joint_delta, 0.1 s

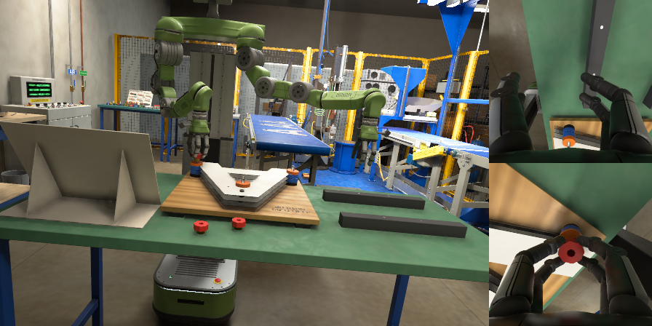R joints -36 -24 65 72 120 147 -59, 379 18 128, 1 0 -100, -82 -58 0, 16, tips 19 -15 146, 18 17 146, -18 18 146, -18 -16 146. L joints 60 42 33 20 141 117 -100, 377 713 161, 1 0 -100, 100 0 1, 91, tips 19 23 146, 18 -84 143, -18 -84 142, -18 23 146. Torso joints 827. Base. Camera 1713 230 402, -98 -1 -21, -3 100 8

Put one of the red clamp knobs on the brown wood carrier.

R500501500500500500500503t500499500i500502500m500502500r500497500 L500500500500500500500501t500500500i500500500m500499500r500500500 B500500500
